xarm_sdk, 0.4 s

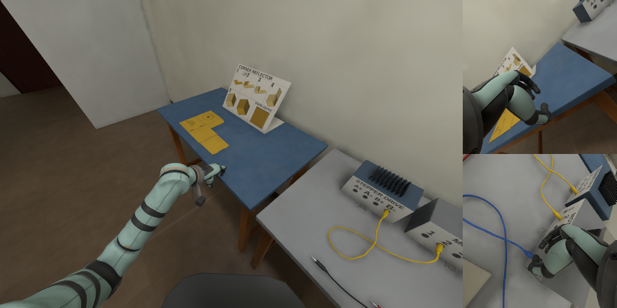R 155 -708 89, -35 -28 -90, 74 51 -44, 8, tips 15 25 91, 14 55 92, 5 37 62. L 457 64 104, 23 -18 -96, -75 60 -29, 14, tips 14 -21 90, 15 -58 91, 5 -37 62. Base. Camera 105 1 598, 70 3 -71, 4 -100 0
right.set_servo_cartesian([154.9, -708.1, 88.9, -153.7, 1.6, 125.6])
right.set_gripper_position(89)
right.move_thumb(15.0, 24.6, 90.7)
right.move_index(14.5, 54.9, 91.6)
right.move_middle(5.4, 36.6, 62.2)
left.set_servo_cartesian([456.8, 63.9, 104.1, -162.9, 0.0, -128.6])
left.set_gripper_position(148)
left.move_thumb(14.2, -20.5, 90.1)
left.move_index(14.5, -57.6, 91.4)
left.move_middle(5.0, -36.6, 62.2)
base.move(0.0, 0.0, 0.0)

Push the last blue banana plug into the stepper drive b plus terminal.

right.set_servo_cartesian([154.0, -707.8, 133.5, -158.1, 4.4, 108.4])
right.set_gripper_position(94)
right.move_thumb(15.4, 24.4, 90.6)
right.move_index(14.4, 54.6, 91.6)
right.move_middle(5.4, 36.1, 62.3)
left.set_servo_cartesian([456.2, 64.2, 104.5, -162.8, 0.0, -128.6])
left.set_gripper_position(149)
left.move_thumb(14.2, -20.4, 90.1)
left.move_index(14.5, -57.2, 91.3)
left.move_middle(5.0, -36.8, 61.7)
base.move(0.1, -0.1, 0.0)
